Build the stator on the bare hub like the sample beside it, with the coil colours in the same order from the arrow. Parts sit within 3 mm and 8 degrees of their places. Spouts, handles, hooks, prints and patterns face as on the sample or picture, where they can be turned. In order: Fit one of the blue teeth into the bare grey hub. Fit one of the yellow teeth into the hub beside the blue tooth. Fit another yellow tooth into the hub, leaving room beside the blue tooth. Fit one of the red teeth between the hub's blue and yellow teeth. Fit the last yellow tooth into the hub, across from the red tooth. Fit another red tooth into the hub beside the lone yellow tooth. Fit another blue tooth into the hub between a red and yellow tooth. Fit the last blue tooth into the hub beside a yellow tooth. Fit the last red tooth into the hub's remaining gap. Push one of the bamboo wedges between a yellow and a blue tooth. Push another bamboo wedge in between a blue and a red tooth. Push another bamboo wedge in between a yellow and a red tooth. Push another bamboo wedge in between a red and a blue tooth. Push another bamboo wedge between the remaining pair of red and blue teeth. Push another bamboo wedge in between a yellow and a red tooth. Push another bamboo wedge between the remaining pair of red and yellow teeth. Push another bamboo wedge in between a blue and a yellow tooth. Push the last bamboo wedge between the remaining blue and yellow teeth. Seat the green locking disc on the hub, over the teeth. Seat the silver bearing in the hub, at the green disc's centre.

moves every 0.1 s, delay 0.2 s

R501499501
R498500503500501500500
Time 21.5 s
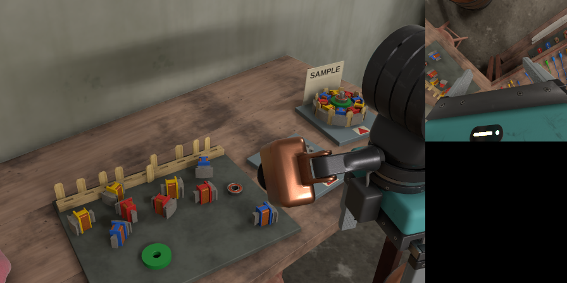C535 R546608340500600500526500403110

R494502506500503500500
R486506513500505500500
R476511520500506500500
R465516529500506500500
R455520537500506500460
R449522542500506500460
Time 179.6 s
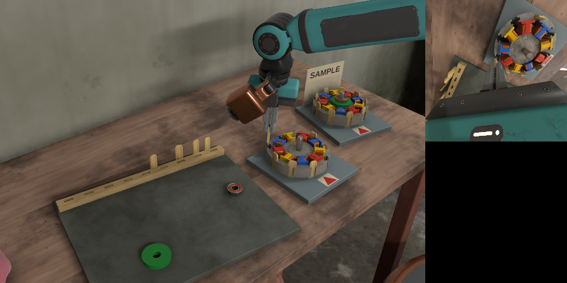C535 R535655481500600500598500479003

hold
R501499499
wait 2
R501500499
R501502499
R501504499
R501505499
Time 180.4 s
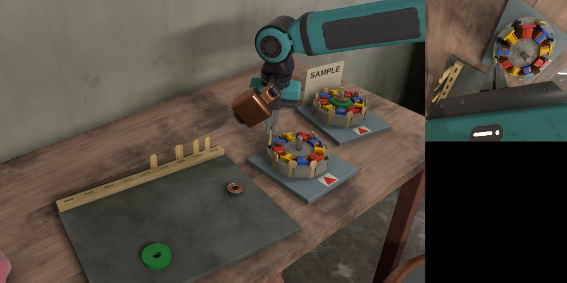C535 R535656481500600500598500482003

R501506500
R501506500
R501506500
R501506499
R501507499
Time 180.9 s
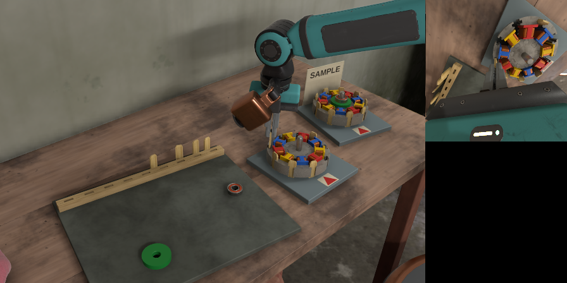C535 R535659481500600500598500482003

R501508499
R501509499
R501509499
hold
hold
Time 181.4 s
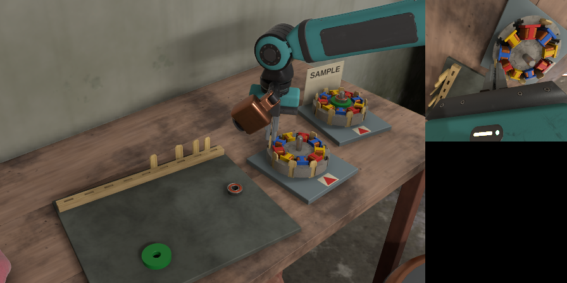C535 R535661481500600500598500482003

hold
hold
R501500500
R501498500500500500512
hold
hold
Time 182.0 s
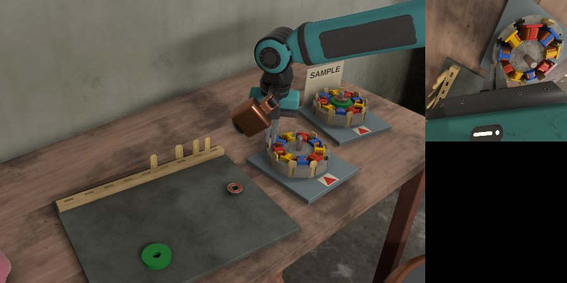C535 R535662481500600500598500482005

hold
R501497499
R501492499
R501486499
R501483499
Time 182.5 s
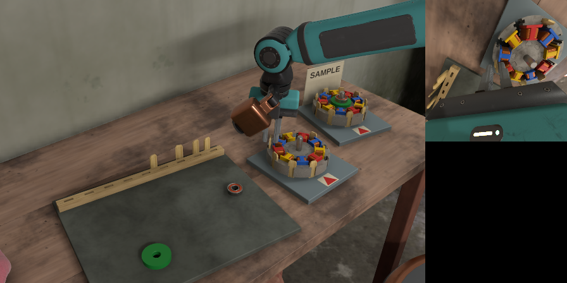C535 R535662481500600500598500482014

R501483500
R498489500
R494494501
R493499501
R494502501
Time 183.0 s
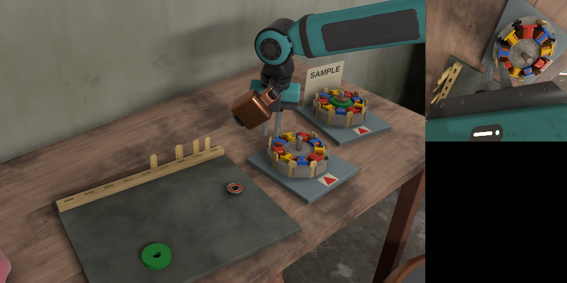C535 R535657481500600500598500482014

R497506500
R499509500
R500512499
R501513499
R501515499
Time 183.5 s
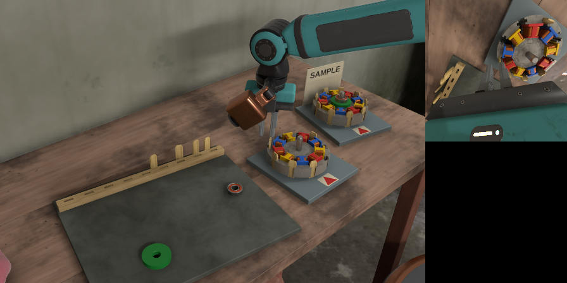C535 R532659481500600500598500482015

R501515499
R501512500
hold
hold
hold
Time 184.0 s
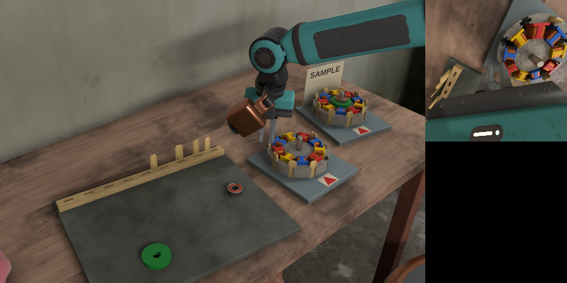C535 R532663481500600500598500482014

R501501499
R501497499
R500493499500502500500
R497489498500505501500
R486485496500508501500
R474485494500511501500
R457488491500512500500
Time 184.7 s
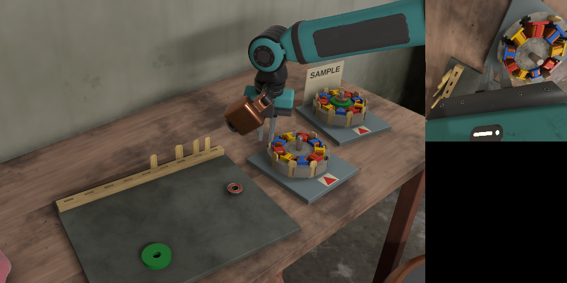C535 R531661481500600500598500478014

R445492488500513500500
R437496486500513500500
R433499485500514500500
R432501485500514500500
R432502485500514501500
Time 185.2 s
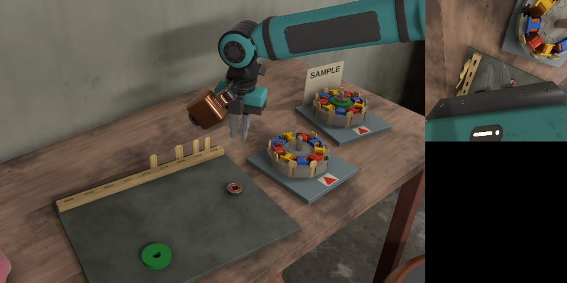C535 R510658477500600500592500461015

R432502485500513501500
R433502485500513501500
R435502486500513501500
R439502486500513501500
R448501488500513501500
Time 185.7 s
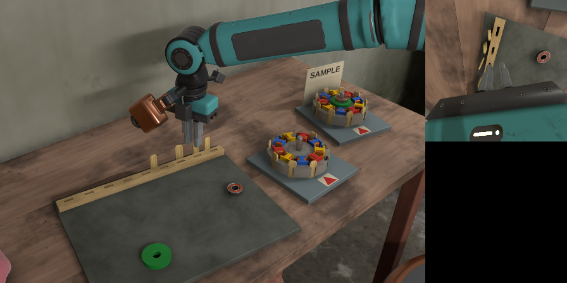C535 R483659471500600500583500445015

R458501490500513501500
R470500493500513501500
R480500496500513500500
R490499497500509500500
hold
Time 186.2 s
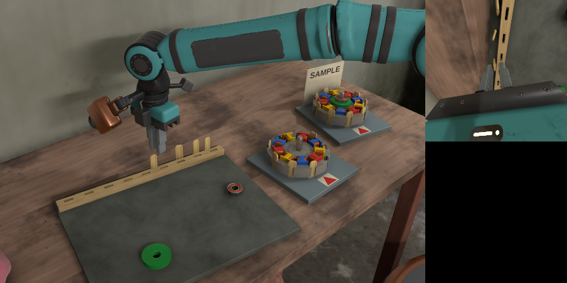C535 R467660468500600500572500431015

hold
hold
hold
R500506500
R500513500
R500517500
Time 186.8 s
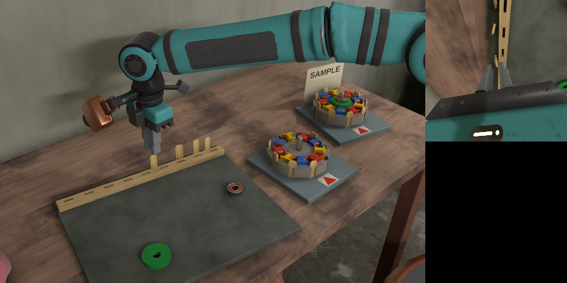C535 R465660468500600500569500428014

R500516499
R501510499
R501505499
hold
hold
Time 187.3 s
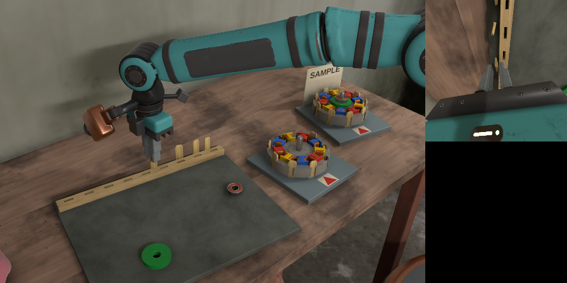C535 R465666468500600500569500428014

R501499500500500500485
hold
hold
hold
hold
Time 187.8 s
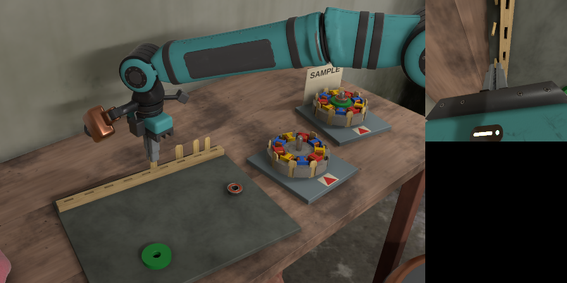C535 R465667468500600500569500428003

hold
R501498499
R501493499
R501486499
R502473499
R504460500500499501500
R512451500500498501500
R523448500500497500500
R539453500500496500500
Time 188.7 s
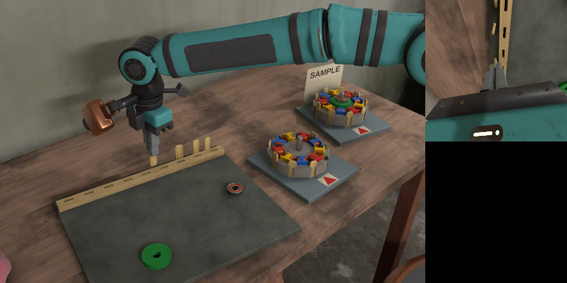C535 R465659468500600500569500428003

R553460500500495500500
R565470500500495500500
R571479500500495500500
R574487500500496499500
R575492500500495499500
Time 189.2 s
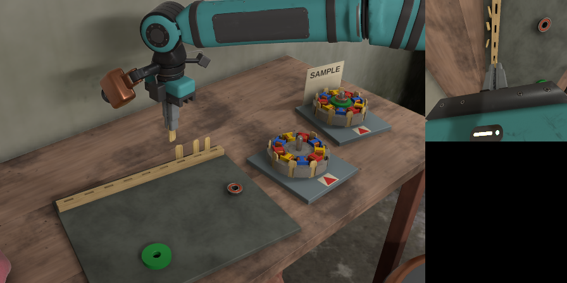C535 R483643468499600500573500432003

R575496501500495499500
R576499501500495500500
R575501500500496500500
R576503500500496500500
R575504500501496500500
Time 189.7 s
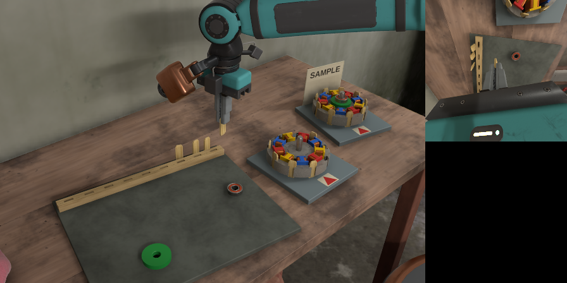C535 R512641468500600500578500437003

R575505501501495500500
R575505501500495499500
R574506501500495499500
R572509500500495499500
R567511500500495500500
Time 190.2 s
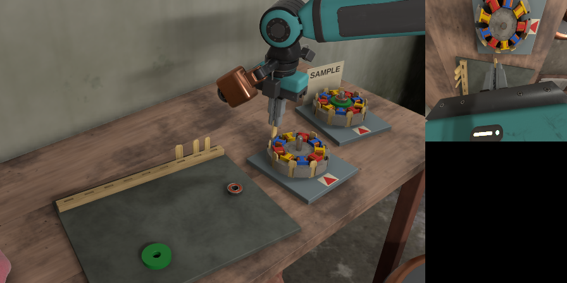C535 R541643469499600500582501442003

R558514500500495500500
R546517500500496500500
R530521500500497499500
R517524500
R507522500500498499500
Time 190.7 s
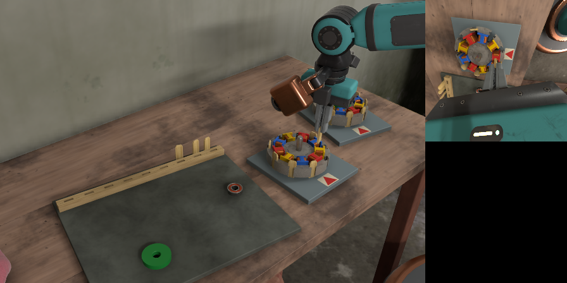C535 R564648469499600500585500448003

R503518500500499500500
hold
R501505499
hold
hold
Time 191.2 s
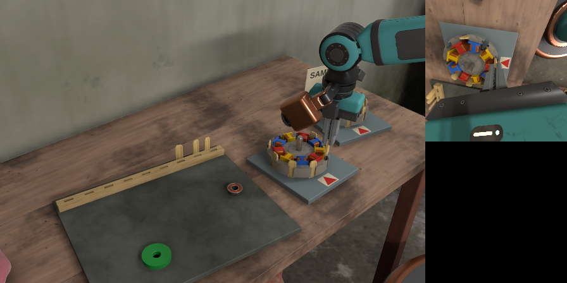C535 R567656469500600500586500449003

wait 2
R501500500
R501501500
R501504500
R501505500
R501506499
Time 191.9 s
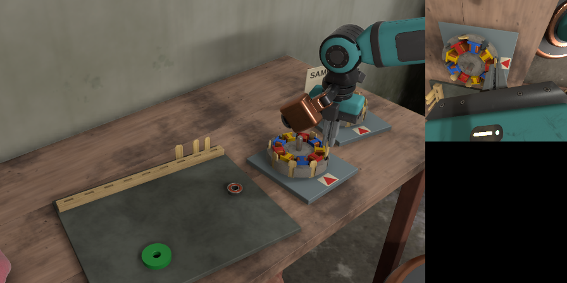C535 R567657469500600500586500449003

R501506499
R501506499
R501507500
R501507500
R501508500
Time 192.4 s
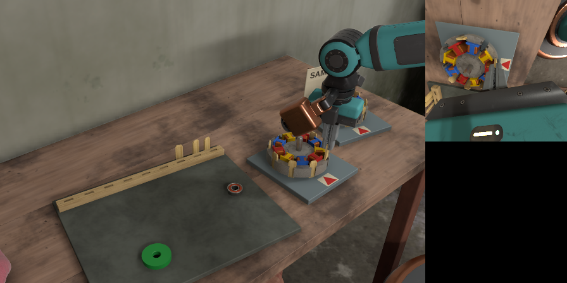C535 R567659469500600500586500449003

R501508500
R501508500
hold
hold
hold
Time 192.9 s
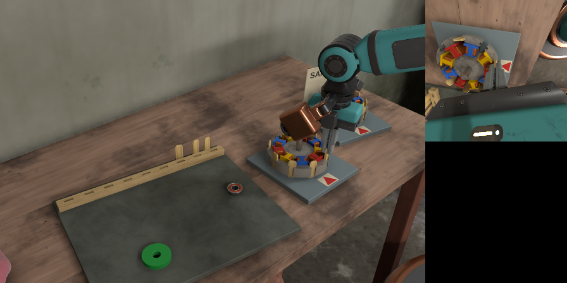C535 R567662469500600500586500449003

hold
R501499500
R501499500501500500512
R501498500
hold
hold
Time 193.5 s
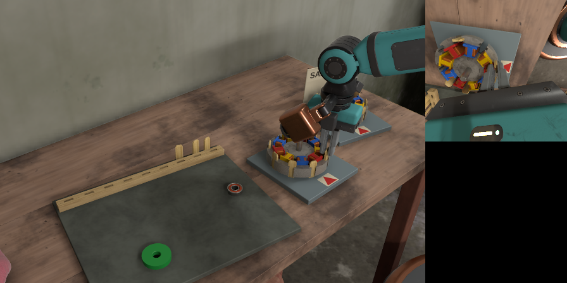C535 R567663469500600500586500449015

hold
R501493499
R501487499
R501483499
R501483500
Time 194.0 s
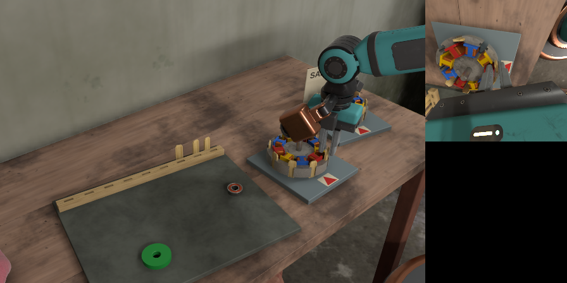C535 R567661469500600500586500449015

R504488498
R506494497
R507499496
R506503496
R505506497
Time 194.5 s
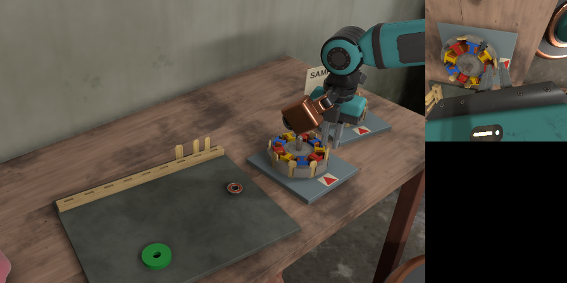C535 R568657468500600500586500449015

R503509498
R502511500
R501512500
R501513500
R501513500
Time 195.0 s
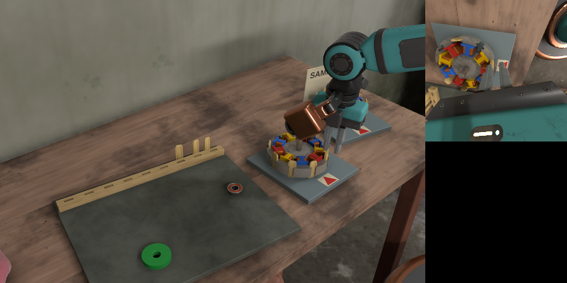C535 R569660468500600500586500449015

R501510500
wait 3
R501501500
R501497500
R500493500499503500500
R498487500500506500500
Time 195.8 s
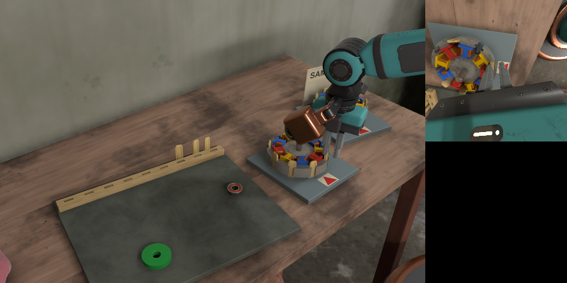C535 R569663468500600501586501449014

R488481501500510500500
R477478502500512500500
R460480504500514500500
R447484506500515500500
R437489507500515500500
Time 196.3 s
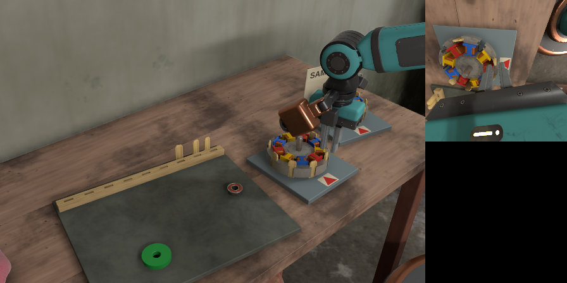C535 R565657468500600500580500441015

R432494508500515500500
R431498507500515500500
R431501507500515501500
R431502507500515501500
R431504507500515501500
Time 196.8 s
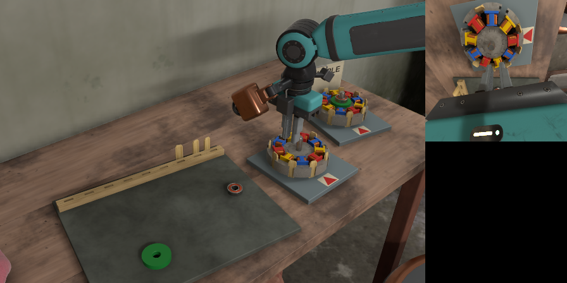C535 R540654471501600500566500425015

R431505507500515501500
R430506507500515501500
R431506507500515501500
R431506507500515501500
R435506507500516501500
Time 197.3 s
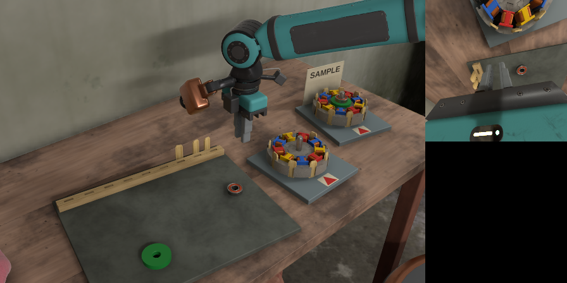C535 R512656474500600500549500413015

R439506507500516500500
R448505505500515500500
R458504504500515500500
R470502503501515501500
R480501502501515501500
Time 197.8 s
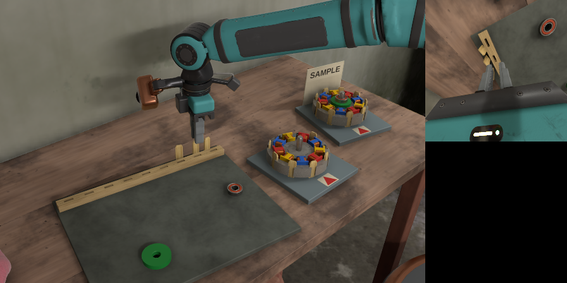C535 R487659477501600500530499405015

hold
R496499500500506501500
R499499500
hold
R501499499500500500500
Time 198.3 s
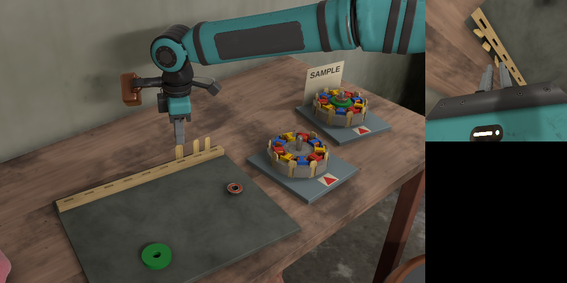C535 R480660478500600500515500401015

hold
R501499499500497500500
R501499499500493500500
R500500499500489500500
R500500498500487500500
R500504498500489500500
